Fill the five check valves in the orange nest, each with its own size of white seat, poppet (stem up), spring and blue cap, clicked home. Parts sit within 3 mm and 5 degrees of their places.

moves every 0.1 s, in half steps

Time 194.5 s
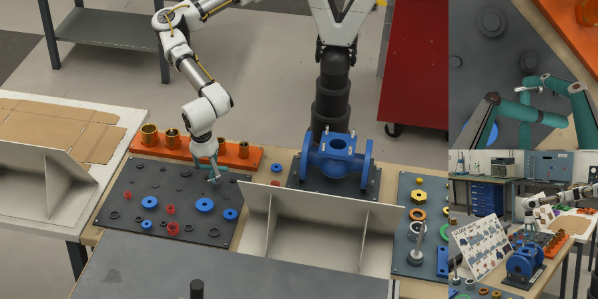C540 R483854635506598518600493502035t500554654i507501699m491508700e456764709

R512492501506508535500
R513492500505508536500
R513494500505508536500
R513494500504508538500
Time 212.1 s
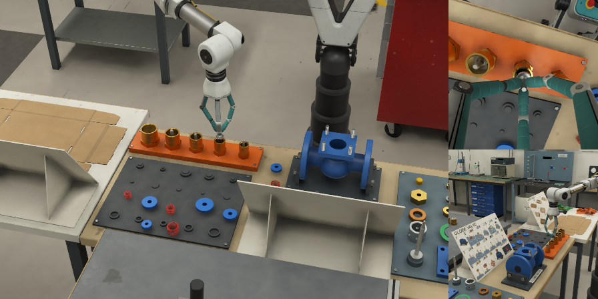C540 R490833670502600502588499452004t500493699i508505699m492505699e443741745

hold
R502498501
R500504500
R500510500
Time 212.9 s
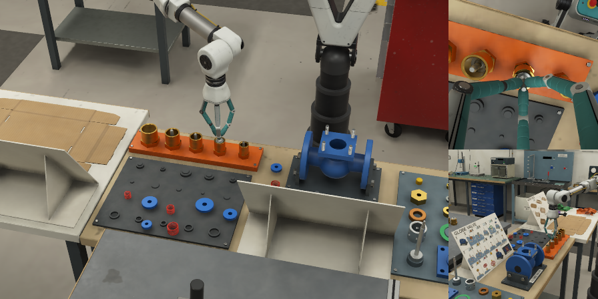C540 R490838669502600503588499452004t500493699i508504699m492504699e443742744

R502526501
R502520501
hold
hold
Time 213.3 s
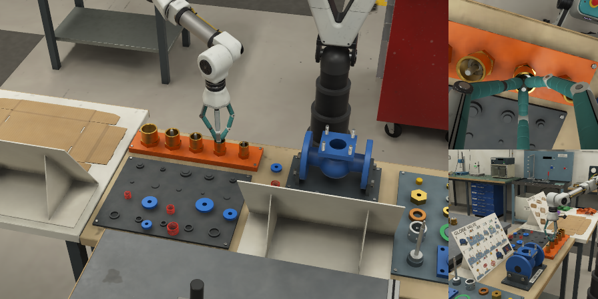C540 R489842669502600503588499452004t500493699i508504699m492504699e443744743

hold
R503498502t500507498i491495496m509495496
Rt500502499i497498499m503498499
Rt500499500i501500500m499500500
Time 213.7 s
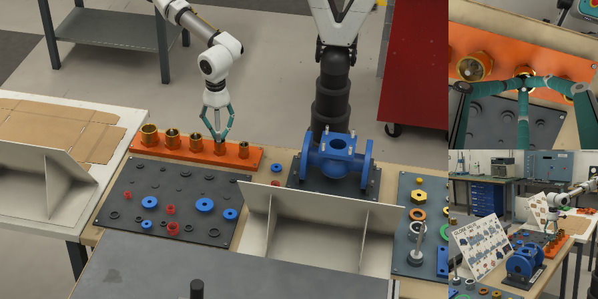C540 R489842669502600503588499452005t500492699i508505699m492505699e443744743

Rt500499500i501501500m499501500
Rt500498500i501501500m498501500
Rt500498500i502501500m498501500
Rt500494500i504502500m495503500
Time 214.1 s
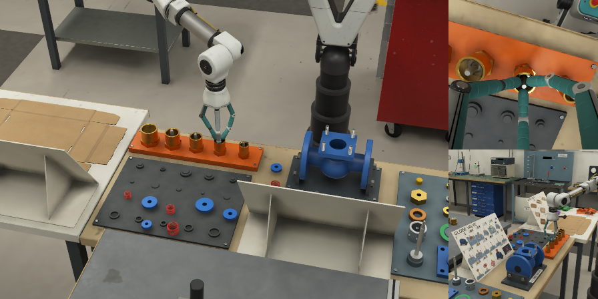C540 R490842669502600503588499452011t500489699i511507699m490506699e443744743

Rt500492500i504503500m494504500
Rt500491501i503502500m493504501
Rt500492501i502501500m493503501
Rt500499501m493503502
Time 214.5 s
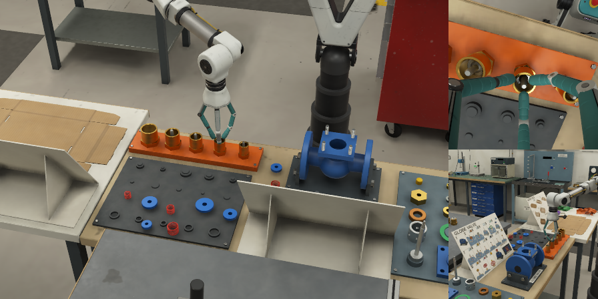C540 R490842670502600502588499452022t500480699i514508699m486509698e443744743

R503492500t500502500m493503502
R503482500m497501501
R507466498m502498500
R513456493m503498500
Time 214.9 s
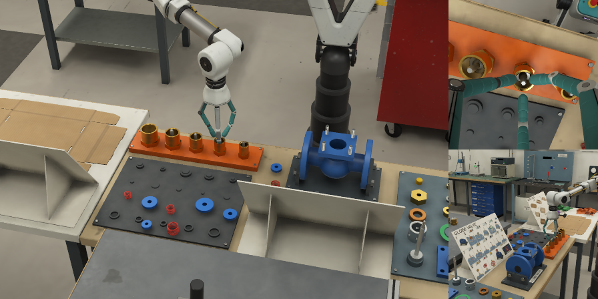C540 R490838669502600502588499452023t500482699i515508699m483510700e443743744

R535452477m503499500
R560454458e503484440
R585462439
R599472427499500502500
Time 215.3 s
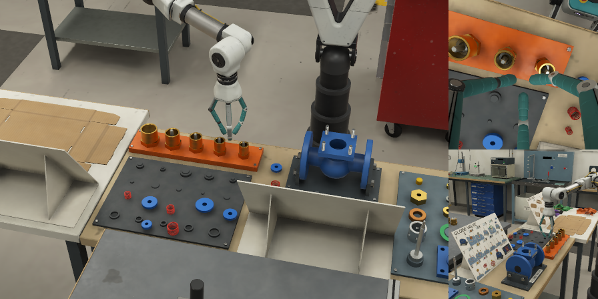C540 R500831661502600502588499452022t500482699i515508699m485509700e444741734

R608480422
R609482420
R609484420e548496375
R608484422e552492383
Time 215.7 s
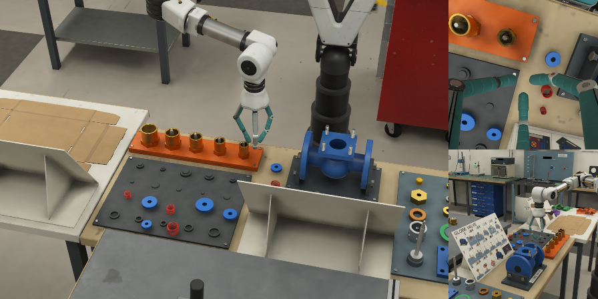C540 R522828645501600502588500452022t500482699i515508699m485509700e454740704

R608484422497500500500e558490388
R608484422
R608482419
R608482422
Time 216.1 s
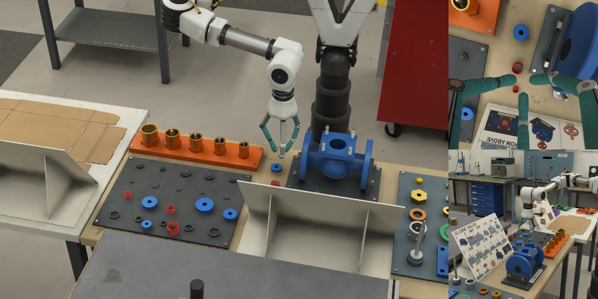C540 R541826631501600502588500452022t500482699i515508699m485509700e468739684

R608484422497500500500
R607492423
R598520429e588514424
R585550439
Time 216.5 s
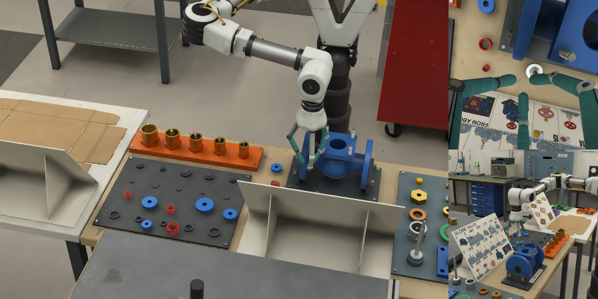C540 R556827619500600501588500452022t500482699i515508699m485509700e481740673

R557576458497500500500
R531586479
R512576494
R504556501
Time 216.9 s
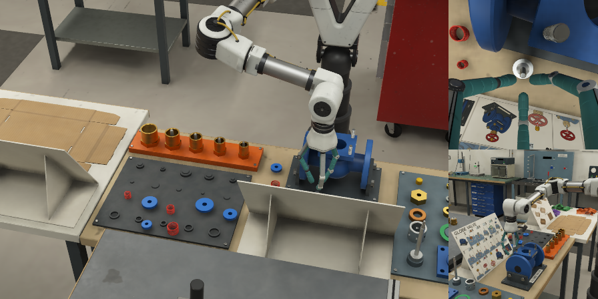C540 R562841615500600501588500452022t500482699i515508699m485509700e489748667

R502532501
hold
hold
R502498501499500502500
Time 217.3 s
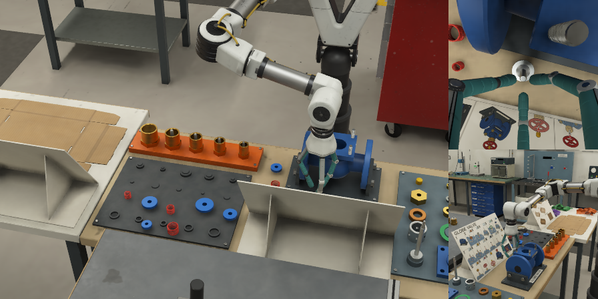C540 R562844615500600500588500452022t500482699i515508699m485509700e489751668

hold
hold
R500512503
R499528504
